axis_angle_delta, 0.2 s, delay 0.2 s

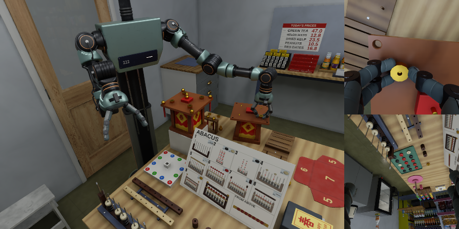R 541 -238 398, 56 0 -83, 0 100 0, 126, tips 0 -75 146, 12 74 147, -12 74 147. L 575 506 195, 0 0 -100, -78 -63 0, 15, tips 0 16 145, 12 -16 146, -12 -16 146. Base. Camera 1142 -350 795, -76 39 -52, 50 86 -8

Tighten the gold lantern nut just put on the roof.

right position: 0.0 0.0 0.0; index: 0.0 0.0 0.0; middle: 0.0 0.0 0.0
left position: -0.1 0.2 0.0; rotation: 0.00 0.00 -1.00 52.9; gripper: 0.0; thumb: 0.0 -0.6 -0.2; index: 0.0 0.6 -0.2; middle: 0.0 0.5 -0.1
base: 0.0 0.0 0.0
